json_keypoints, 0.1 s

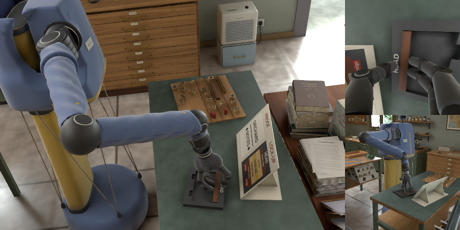R 685 -565 34, 25 -5 -97, -95 17 -25, 26, tips 0 -25 176, 15 24 178, -15 23 178. Camera 592 -1601 1289, -5 77 -64, 100 0 -7
{"arm": {"points": [655.5, -558.6, 150.6, 706.8, -568.7, 40.1, 663.2, -560.9, 28.7], "thumb": [0.0, -24.7, 176.2], "index": [15.2, 23.7, 178.0], "middle": [-15.2, 23.3, 177.7]}}

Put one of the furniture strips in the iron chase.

{"arm": {"points": [657.8, -559.8, 150.9, 709.4, -569.9, 40.6, 665.7, -562.0, 29.0], "thumb": [0.0, -24.1, 176.2], "index": [15.2, 23.3, 178.0]}}
